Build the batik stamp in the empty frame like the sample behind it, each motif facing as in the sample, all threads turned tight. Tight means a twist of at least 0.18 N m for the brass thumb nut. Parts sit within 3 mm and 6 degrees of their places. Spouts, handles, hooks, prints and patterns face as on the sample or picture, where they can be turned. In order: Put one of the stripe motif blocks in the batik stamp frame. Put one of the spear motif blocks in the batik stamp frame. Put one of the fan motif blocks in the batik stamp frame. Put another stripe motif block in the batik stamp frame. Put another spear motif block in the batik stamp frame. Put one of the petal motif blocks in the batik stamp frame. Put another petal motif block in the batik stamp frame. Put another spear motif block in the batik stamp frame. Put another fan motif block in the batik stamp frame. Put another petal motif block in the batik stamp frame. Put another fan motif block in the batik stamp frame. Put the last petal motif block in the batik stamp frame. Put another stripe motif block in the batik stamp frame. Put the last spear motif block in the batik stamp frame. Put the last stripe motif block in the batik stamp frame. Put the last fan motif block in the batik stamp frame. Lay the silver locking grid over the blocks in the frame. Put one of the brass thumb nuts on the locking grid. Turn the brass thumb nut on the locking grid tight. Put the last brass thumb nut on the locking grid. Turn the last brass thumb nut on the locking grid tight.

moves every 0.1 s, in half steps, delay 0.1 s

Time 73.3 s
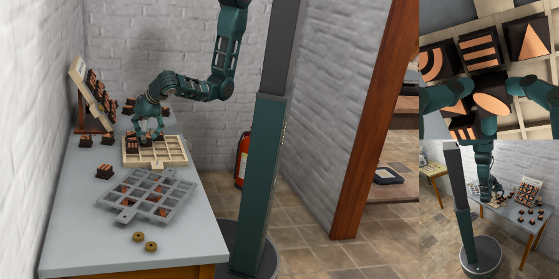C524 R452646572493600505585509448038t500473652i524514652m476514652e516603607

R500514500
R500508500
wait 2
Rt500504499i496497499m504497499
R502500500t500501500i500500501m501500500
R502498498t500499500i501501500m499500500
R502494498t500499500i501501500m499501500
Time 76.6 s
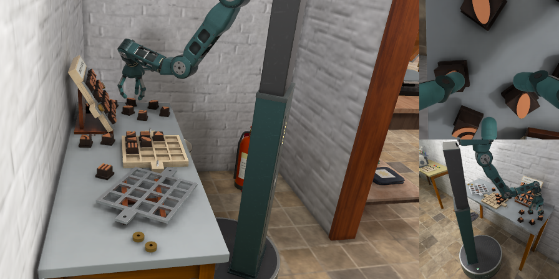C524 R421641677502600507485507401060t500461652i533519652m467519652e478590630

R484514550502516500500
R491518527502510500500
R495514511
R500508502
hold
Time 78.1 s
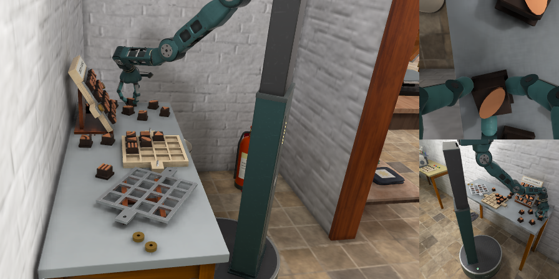C524 R417651689502600508469509405039t500472652i524514652m476514652e466578639

Rt500512496
Rt500511496i487492494m512493495
R502494500t500510496i488493495m511494495
R502482500m511494496
R500462496t500509497i489494496m510494496
R501446488500498500500
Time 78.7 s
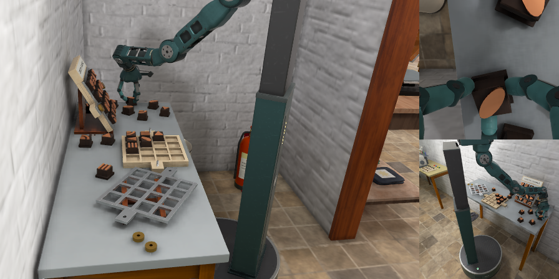C524 R417649689503600508469509405038t500473652i524514652m477513652e467579639

R510444467500490500500m510495496
R519450444498482500500i490494496
R526466417498474500500
R530478399498470500500
R534490387498468498500
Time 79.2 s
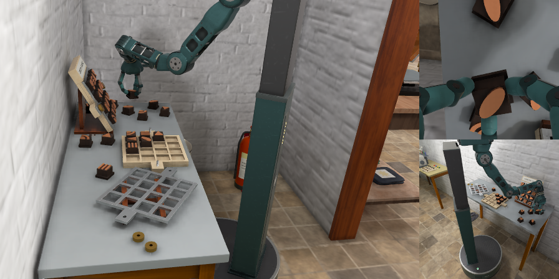C524 R421637676501600508482508402038t500473652i524514652m477514652e476588631

R534496387498466498500
R534500389498466500500
R534502389498466500500
R534502389498468500500
R534500387498468500500
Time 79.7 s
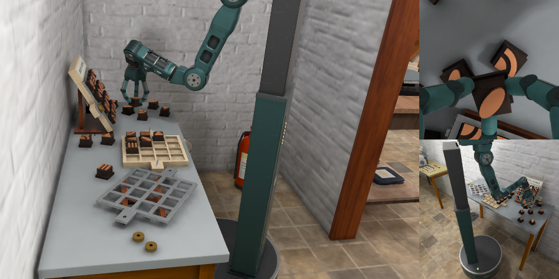C524 R429636647499600508512508401038t500473652i524514652m477514652e493598617

R532500389498466500500
R532500387498466500500
R532502389498466500500
R534500389498466500500
R534500389498466500500
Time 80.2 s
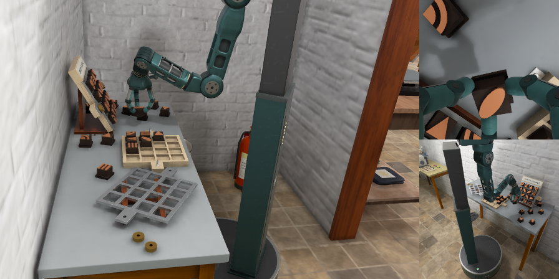C524 R438636618497600507541508409038t500473652i524514652m477514652e507602610

R532500387498468500500
R532502387498468500500
R532502387500468500500m509495497
R532500387500466500500
R532500389498466500500
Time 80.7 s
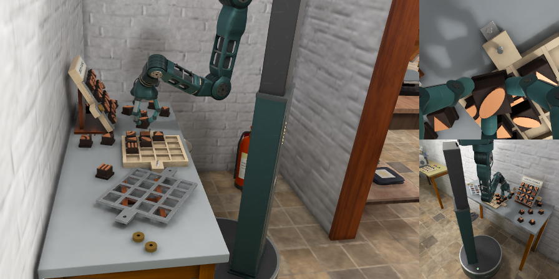C524 R447636589495600506565508425038t500473652i524514652m476514652e513602607

R529500391498468500500
R526502398500470500500
R523508412500474500500
R519518430498480500500
R513530457498488500500
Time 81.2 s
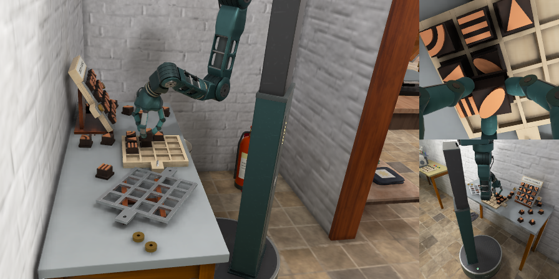C524 R454638564493600506583509445038t500473652i524514652m476514652e512602601

R507538479498494500500
R503534494
R500522498
R500510500
hold
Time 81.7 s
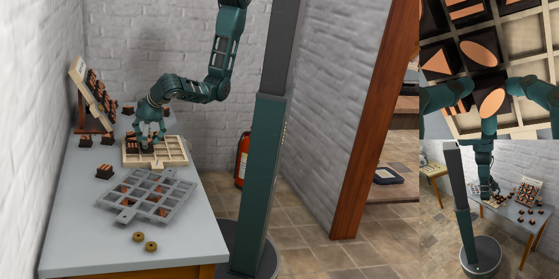C524 R455645560493600504585508448038t500473652i524514652m476514652e512602601

hold
hold
R498500500494500497500
R496500498489502495500
R496502498488502497500i491493496m509495496
R498504500
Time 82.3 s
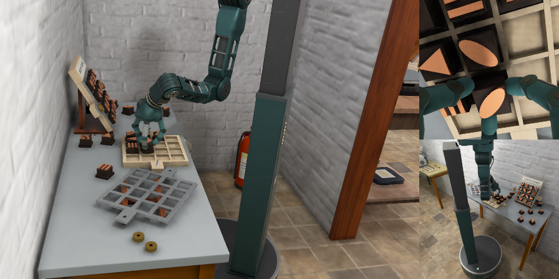C524 R455645560495600501585505447038t500473652i524514652m476514652e512602601

R500510500
R500514500
R500516500i491493497
R500516498i491493497
R500514498i491493496m507496498
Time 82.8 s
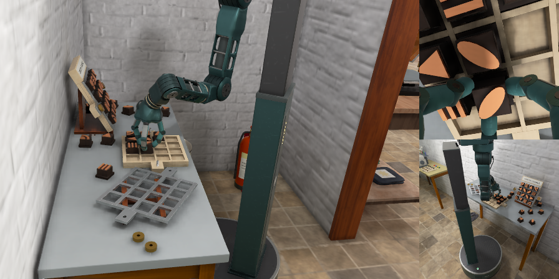C524 R455647560495600498584503447037t500472652i524514652m477513650e513602602

Ri491493496m506497499
Ri491493496
R500510496i491493496
R500508496i491492496
R500502496i491492496
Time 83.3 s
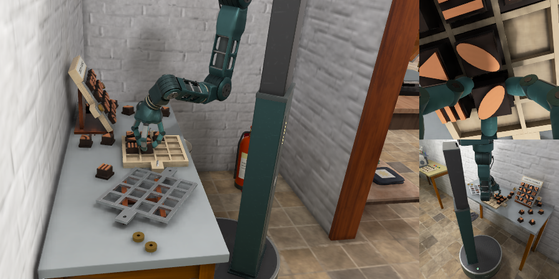C524 R455648560494600497584503447037t500472652i524514652m478513650e513602602

R500494496i491492496
R500490496i491492496
R500490496i492492496
Ri492492497m508496498
Ri492492496
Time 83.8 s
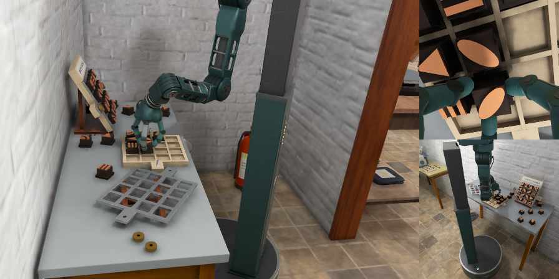C524 R455646559495600498585503447038t500472652i524514651m476514651e513602602

Ri492492496
Ri492492496
R500500500502500500500t500510496i492492496
R500500502512498501500i492492496
R502498502520498504500i492492496
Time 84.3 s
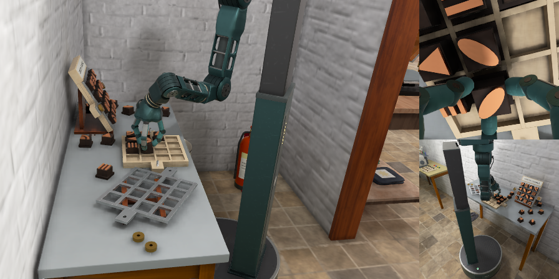C524 R455646559495600498585504447038t500472652i524514652m476514652e513602602

R502498500516498504500i492492496
R500500500i492492496
R500508500502500500500i492492496
R500514502i492492496
R500516500i492492496
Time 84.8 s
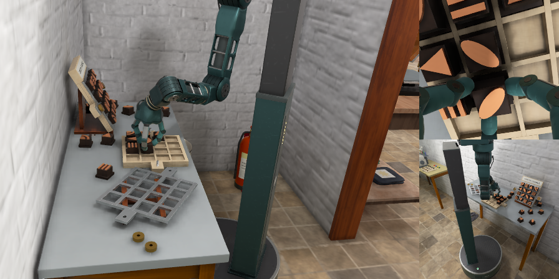C524 R455646560493599508585511448038t500473652i524514652m476514652e512601599

R500514500i492492497
R500508500i492492497
Ri492492496
Ri492492496
Ri492492496
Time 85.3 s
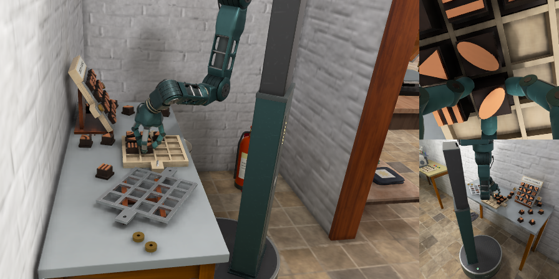C524 R455649560492599508585511448038t500473652i524514652m477514652e512601599

Rt500507498i494494498m506497498
Rt500502499i498498499m502499499
R502502500t500499500i501500500m499500500
R502500500t500499500i501501500m499501500
R502496500t500499500i502501500m498501500
R500492500t500498500i502501500m498501500
R500486498t500494500i505503500m495503500
R500478500t500491500i507504500m492504500
R498472502500502500500t500493500
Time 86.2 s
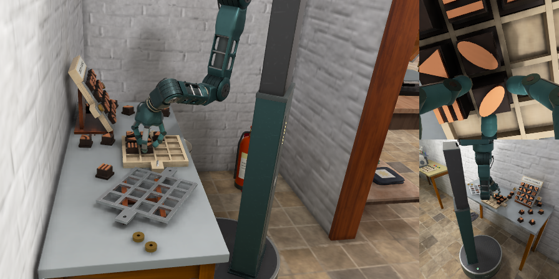C524 R455647560493599508585511448046t500468652i527515652m473515652e512602599

R489470505500506500500i504503500
R481470508500512502500
R474478513500516504500
R468486516499520506500
R461492519499524506500
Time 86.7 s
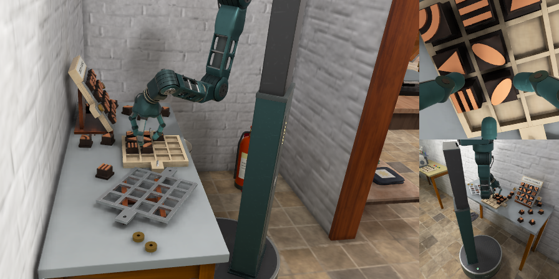C524 R452640561492599508581512442060t500461652i533519652m467519652e510601597

R455496521499528506500
R449498524499534508500
R444500527499536508500
R442500527499536510500
R442500527499536510500
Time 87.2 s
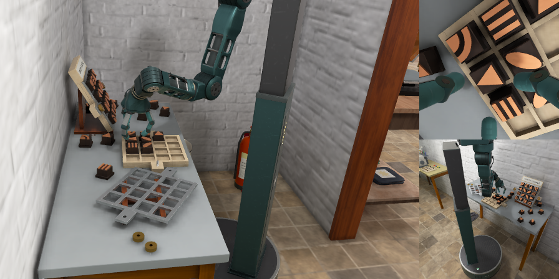C524 R440639567488599510562515423060t500461652i533519652m467519652e503599594

R446500528499534510500
R448500526497532508500
R455500523497530508500
R459500519497526508500
R464500518499524506500
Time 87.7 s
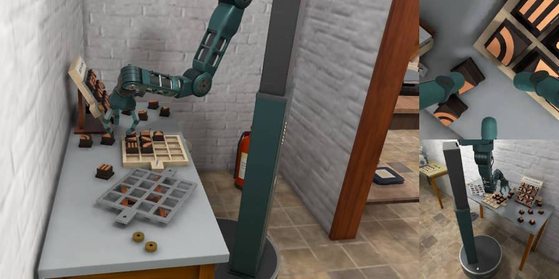C524 R426639574484598512536517408060t500461652i533519652m467519652e493595591

R466502516499520506500
R472506513499518506500
R476510511498514504500
R483514508498512504500
R487516506
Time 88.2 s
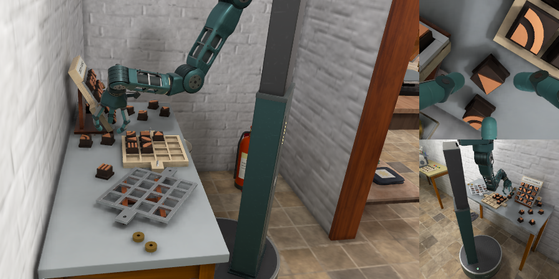C524 R418640578482597514518517403060t500461652i533519652m467519652e486592589

R494516503500504502500
R498510502
R500504500
R500502500
hold
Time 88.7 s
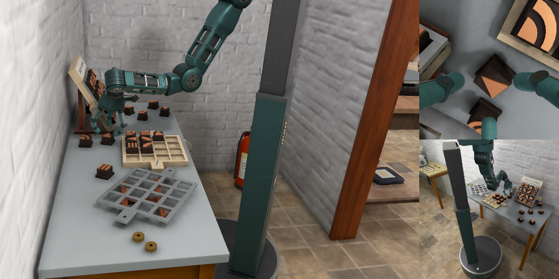C524 R416643579481597514514516402060t500461652i533519652m467519652e485592589

hold
R498512502500494500500t500503500i498499500m502499500
R496524503500490500500t500508500i494496500m506496500
R498532504500492500500t500512500i490495500m510494500
R500532500t500502500i499500500m501500500
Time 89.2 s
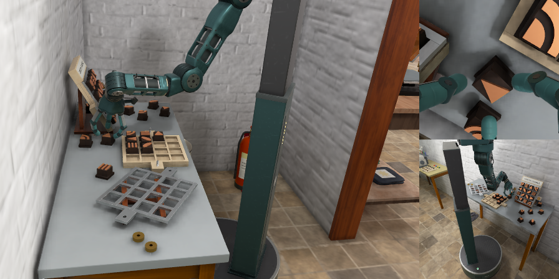C524 R415647579481597513518517403052t500466652i530517652m470517652e485592590

R500526500t500504499i495497499m505497499
R500518500t500502500i499499500m501499500
Rt500504500i497498500m503498500
Ri497499501m503498501
Rt500502499i498499499m503498499
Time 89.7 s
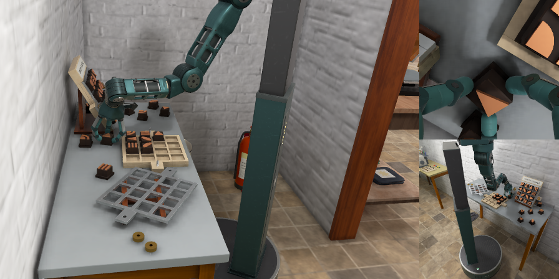C524 R415651579480597513519517403041t500472652i525515652m474515652e485592590

R500502500t500507498i492495497m508495497
R500502500t500511495i487492494m514492493
R500496500t500510496i488493495m512493494
R500488500t500508497i490494496m511494496
R500478500m510494496
R500470498
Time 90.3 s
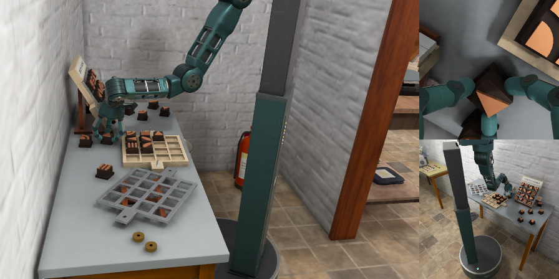C524 R415651579481597513519516403038t500474652i524514651m476514651e486592590

R503462492498502502500t500507498i491495497
R504458484496504503500
R506460470491510505500
R503466456487514506500m509495497
R497472441485516506500
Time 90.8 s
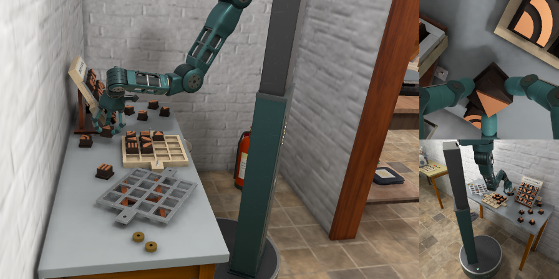C524 R416641576479597510515514402038t500473652i524514652m476514651e486592589

R486480432483516506500
R473484426481516506500
R461488425479516504500
R457492426480516502500
R460494431480516502500
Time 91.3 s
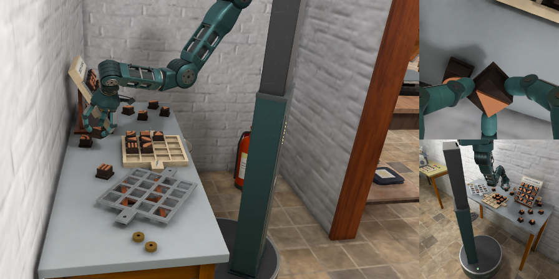C524 R411636558474597499501499400038t500473652i524514652m476514652e479585581

R473496440482516500500
R482496447484514496500
R495496461489512495500
R501494472491518493500
R504498486485548490500
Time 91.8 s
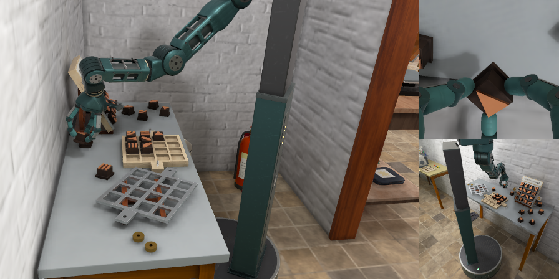C524 R405635543475596489487485402038t500473652i524514652m476514652e469573572

R500498496477582489500
R500500502475600487500
R500498502473604487500
R500498502473604487500
R500500502473604487500
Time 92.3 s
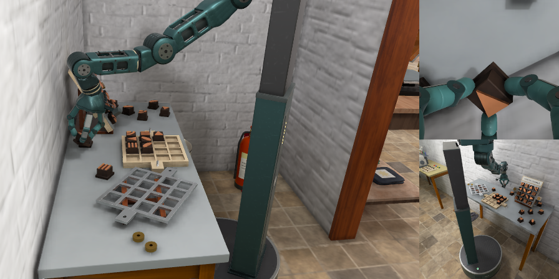C524 R405635541476596488428474436038t500473652i524514652m476514652e461564573

R500500502474604485500
R500500502474604485500
R500500502473604487500
R504500500475598487500
R511498495481568488500
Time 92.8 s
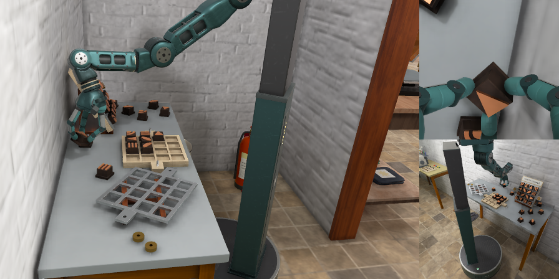C524 R405635541476596488405479525038t500473652i524514652m476514652e461571582

R519498492489536489500
R531498492494518487500
R545500495496516483500
R562502501496518479500
R576502505499522478500
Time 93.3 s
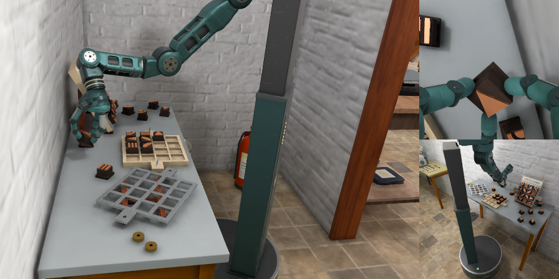C524 R412635540483598487420494560038t500473652i524514652m476514652e467579586

R591502511501524476500
R597502516503526474500
R599504518503524472500
R593504517505522472500
R584506518505520474500
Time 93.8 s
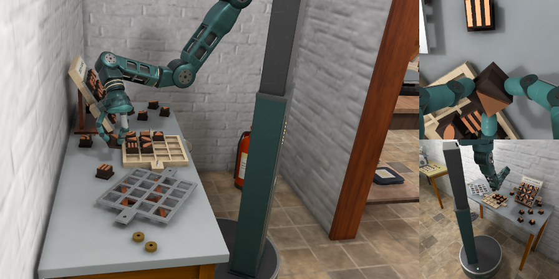C524 R435635543502599489435509576038t500473652i524514652m476514652e480590592

R576508517507518479500
R567512514506516481500t500506498i491496497
R559514513506514485500
R545520510503512488500i491496497
R533526508503508490500i491496496
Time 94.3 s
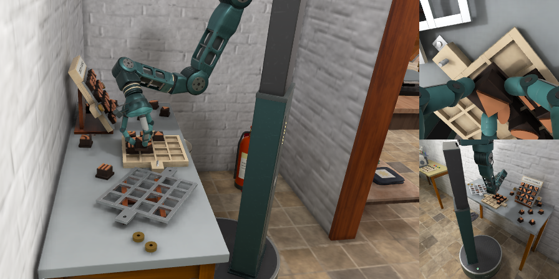C524 R454638547518598493450516585038t500473652i524514652m476514652e492596597

R518528504i491496496
R506526503i491496497
R500520500i491496497m510494496
R498514500i491496497
Ri491496497
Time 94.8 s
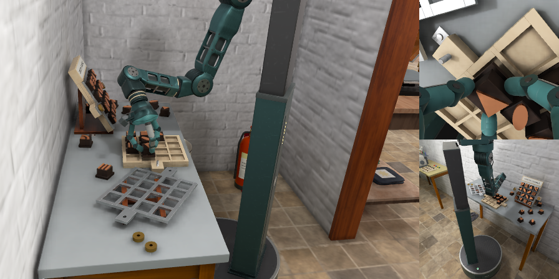C524 R459644548522597493454516587038t500473652i524514651m476514652e496598598

Ri491496497
Ri491496497
Ri491496497
Ri491496497
R500502498500502500500i491496497
R500504498500504500500i491496497
R502510498i491496497
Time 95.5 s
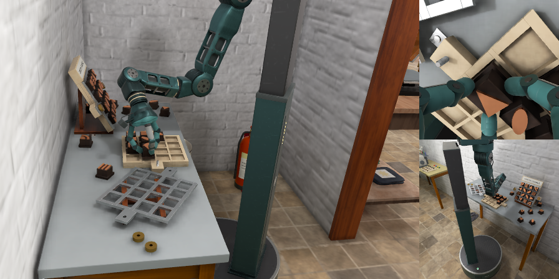C524 R459645548522597493455516588038t500473652i524514651m476514652e496598598

R500514500i491496497
R500516500i491496497
R500514500i491496497
R500508500i491496497
Ri491496497
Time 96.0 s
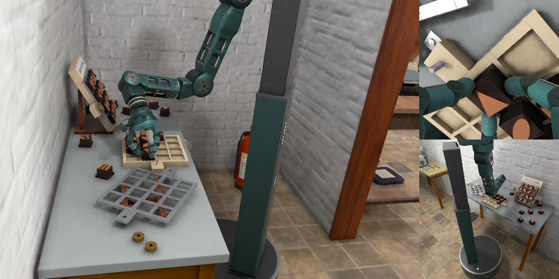C524 R459649548522597493455516588038t500473652i524514651m476514652e496598599

Ri491497497
Ri491497497
Rt500505498i493497497m507496497
Rt500502499i498499499m502499499
Rt500499500i501500500m499500500
R498496498t500499500i501501500
R498492498t500498500i502501500m499501500
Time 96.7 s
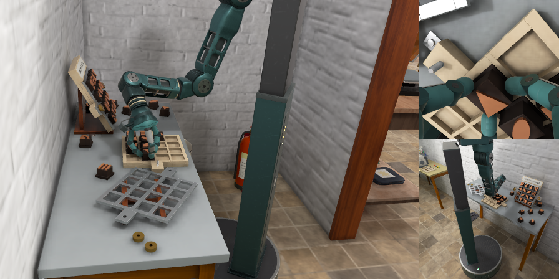C524 R459649548522597493455516588041t500472652i525514651m474515652e496598599

R498486498t500498500i502501500m498501500
R500480502t500493500i505503500m495503500
R499470510500502500500t500491500i507504500m493504500
R497462522502508500500i506503501
R490466545504516500500i504502501
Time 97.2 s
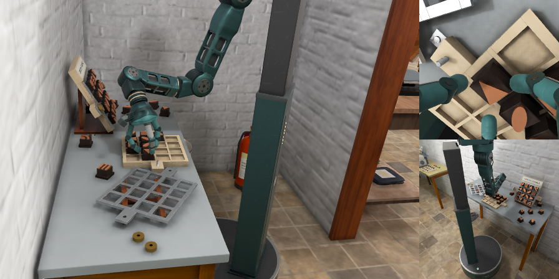C524 R458643549522597493456516588055t500464652i531518652m469518652e496598599

R486476569508524503500m498501501
R481490590510530503500
R479496604509534505500
R479500608509536505500
R479500608509536505500
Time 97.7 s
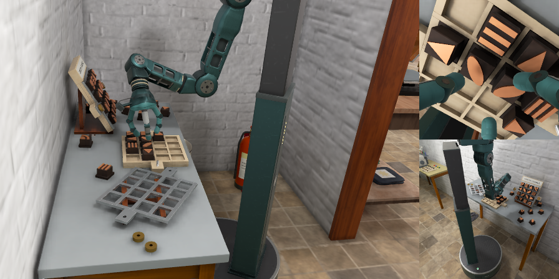C524 R454639569517598494479510597061t500462652i533519652m466520653e501600606

R477500608509536505500
R475500610509538505500
R477502610509538505500
R477500608507536505500
R477500608507536505500
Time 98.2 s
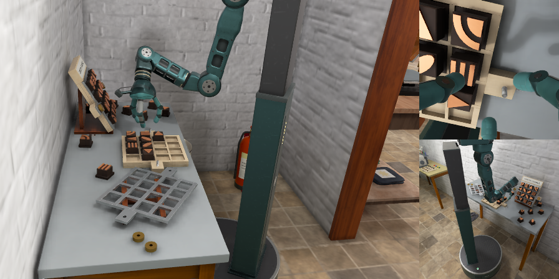C524 R448639597511599496512503599061t500462652i533519652m466520653e506602613

R477500608507538507500
R477500608507538507500
R477500608507536507500
R475500608507536507500
R477502604505536507500
